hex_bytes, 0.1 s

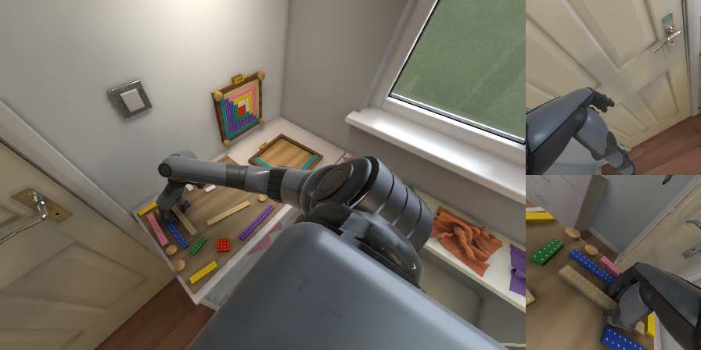R -320 667 355, 1 100 1, -69 1 -72, 26, tips 17 26 124, 25 68 125, 6 68 125, -13 40 67. L -643 404 -155, 0 100 0, 77 0 -64, 96, tips 17 13 122, 29 -106 123, 6 -107 125, -18 -107 121. Base. Head -50 51. Camera 694, 0 78 63, 100 0 0

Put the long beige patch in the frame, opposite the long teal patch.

800800800800800800D667FD80C8007FE7E78018007F1800800800800800800800800800800000800800800800800800800800800800800800800800800800800
